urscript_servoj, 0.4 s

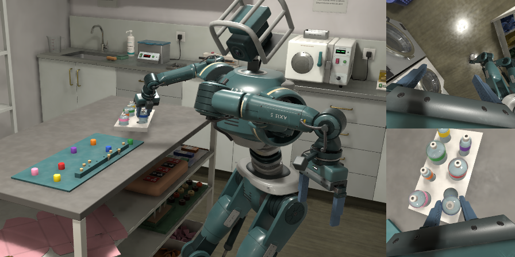R joints 82 119 -97 110 -123 72 86, 210 -680 73, 3 -51 -86, -100 -7 0, 42. L joints 109 13 79 112 70 89 53, 164 571 203, 0 0 -100, 0 -100 0, 110. Torso joints 384. Base. Camera 817 1320 706, -38 -87 -32, -92 39 4
servoj([1.4391, 2.0761, -1.6886, 1.9234, -2.1391, 1.2518, 1.5020]) # right
rq_move(158) # right
servoj([1.9103, 0.2334, 1.3794, 1.9537, 1.2246, 1.5462, 0.9266]) # left
rq_move(0) # left
set_torso([0.384])
set_base([0.000, 0.000, 0.0000])

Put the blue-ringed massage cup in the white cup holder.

servoj([1.4321, 2.0441, -1.6935, 1.8193, -2.1162, 1.2023, 1.4434]) # right
rq_move(187) # right
servoj([1.9100, 0.2349, 1.3801, 1.9530, 1.2250, 1.5458, 0.9263]) # left
set_base([0.000, 0.000, -0.0001])
